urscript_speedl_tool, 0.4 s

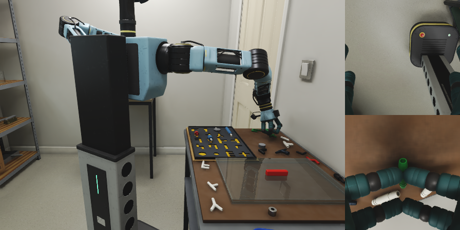R 505 400 994, 27 91 -30, 74 0 67, 0, tips 19 -7 109, 19 8 109, -19 6 108, -19 -6 108. L -274 176 1340, 0 100 0, 86 0 -51, 112, tips 19 66 131, 19 -66 131, -19 -66 131, -19 66 131. Base. Camera 430, 0 29 96, 100 -1 0

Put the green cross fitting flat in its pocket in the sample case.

speedl(in_tool([-0.038, -0.105, -0.072, 0.06, 0.00, 0.15]), a=5) # right
rq_move(255) # right
set_thumb([0.000, 0.000, 0.000]) # right
set_index([0.000, 0.000, 0.000]) # right
set_middle([0.000, 0.000, 0.000]) # right
set_ring([0.000, 0.000, 0.000]) # right
speedl(in_tool([0.000, 0.000, 0.000, 0.00, 0.00, 0.00]), a=5) # left
rq_move(0) # left
set_thumb([0.000, 0.000, 0.000]) # left
set_index([0.000, 0.000, 0.000]) # left
set_middle([0.000, 0.000, 0.000]) # left
set_ring([0.000, 0.000, 0.000]) # left
set_base([0.000, 0.000, 0.000])
